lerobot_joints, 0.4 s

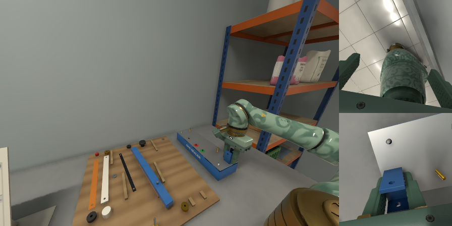R joints 115 115 -83 123 -131 129 72, 306 -523 75, 0 1 -100, 94 -34 -1, 28. L joints 63 96 -36 144 142 -116 119, 330 350 63, -7 -1 -100, 49 -87 -3, 110. Torso joints 153. Base. Head -46 20. Camera 222 -67 423, 65 -67 -35, -72 -70 0
{"right_j1.pos": 115.2, "right_j2.pos": 115.5, "right_j3.pos": -83.0, "right_j4.pos": 123.3, "right_j5.pos": -130.9, "right_j6.pos": 128.7, "right_j7.pos": 72.0, "right_grip.pos": 25, "left_j1.pos": 63.4, "left_j2.pos": 96.0, "left_j3.pos": -36.0, "left_j4.pos": 144.0, "left_j5.pos": 141.8, "left_j6.pos": -115.7, "left_j7.pos": 118.5, "left_grip.pos": 100, "t1.pos": 152.6, "forward.pos": 0.0, "left.pos": 0.0, "turn_left.pos": 0.0, "pan.pos": -45.8, "tilt.pos": 20.3}

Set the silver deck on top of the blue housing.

{"right_j1.pos": 115.7, "right_j2.pos": 116.0, "right_j3.pos": -84.3, "right_j4.pos": 124.0, "right_j5.pos": -130.8, "right_j6.pos": 126.9, "right_j7.pos": 73.0, "right_grip.pos": 39, "left_j1.pos": 63.4, "left_j2.pos": 96.0, "left_j3.pos": -36.0, "left_j4.pos": 144.0, "left_j5.pos": 141.8, "left_j6.pos": -115.6, "left_j7.pos": 118.5, "left_grip.pos": 100, "t1.pos": 152.6, "forward.pos": 0.0, "left.pos": 0.0, "turn_left.pos": 0.0, "pan.pos": -45.8, "tilt.pos": 20.3}
